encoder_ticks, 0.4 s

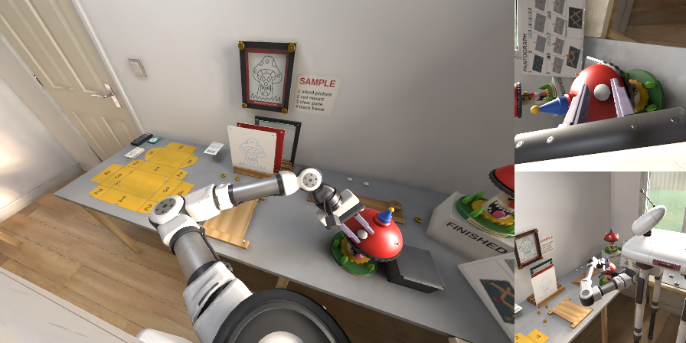R joints -66 78 85 132 61 58 99, 560 -178 968, -17 -80 -58, -45 58 -68, 33. Torso joints 619. Base. Head 18 43. Camera 249 26 1417, 70 23 -68, 31 -95 0
1301,2936,3016,3550,2742,2709,3179,33,619,0,0,2048,2252,2533

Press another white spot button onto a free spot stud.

1286,2936,3003,3547,2723,2727,3190,38,619,0,0,2048,2252,2533
